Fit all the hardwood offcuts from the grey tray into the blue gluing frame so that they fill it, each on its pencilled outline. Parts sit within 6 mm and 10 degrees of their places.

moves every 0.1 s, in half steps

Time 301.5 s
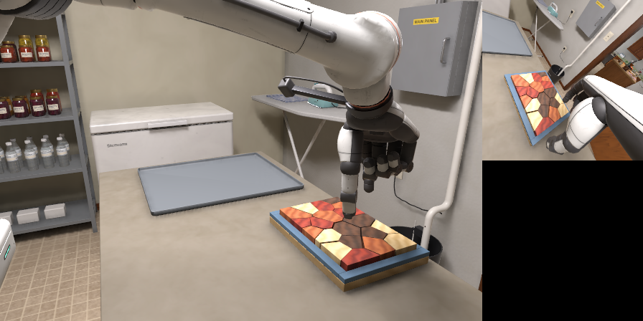C519 R553568397500600500556500583067t521506677i521627678m509562605r486557594l470556585e438479359

hold
hold
hold
hold
hold
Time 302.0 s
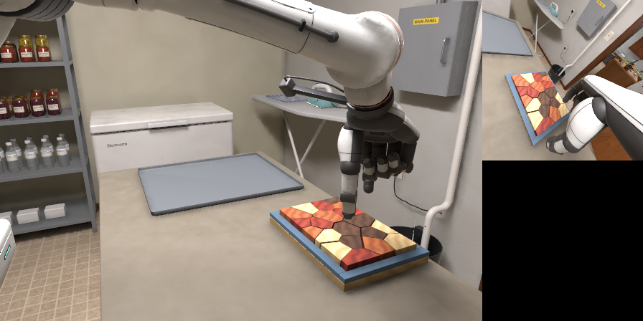C519 R553568398500600500556500583067t521506677i521627678m509562605r486557594l470556585e438479359

hold
hold
hold
hold
hold
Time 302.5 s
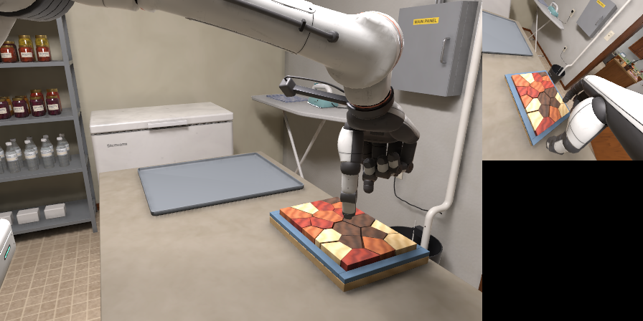C519 R553568398500600500556501583067t521506677i521627678m509562605r486557594l470556585e438479359

done
